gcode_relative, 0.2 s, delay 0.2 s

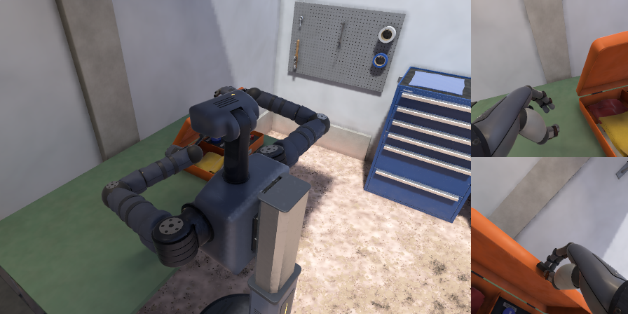R 560 -502 1125, 59 -7 -80, 81 7 59, 4, tips 16 48 122, 24 67 125, 6 68 124, -10 43 55, -22 42 51. L 515 -170 992, 35 -37 -86, -93 -24 -28, 30, tips 15 -24 124, 24 -69 125, 7 -70 125, -10 -40 66, -21 -39 59. Base. Camera -388 546 1803, 51 -63 -58, -77 -63 1

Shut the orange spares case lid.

T1 G91 G1 X-16.2 Y-2.1 Z-11.5 A0.6 B-3.9 C0.0 S0.0
T2 G91 G1 X0.0 Y0.0 Z0.0 A0.0 B0.0 C0.0 S30.6
